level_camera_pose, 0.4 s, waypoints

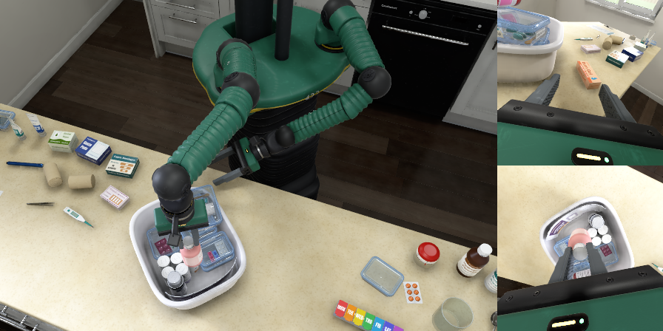R -155 951 465, 0 100 1, -97 0 -22, 26. L -124 1152 812, -90 34 -27, -29 0 96, 75. Base. Camera 1223, -1 81 59, 100 1 0
R461738366500600501403500478026 L469788453410534473471500596075 B500500500

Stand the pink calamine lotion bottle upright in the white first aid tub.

R462746363500600500403500474000
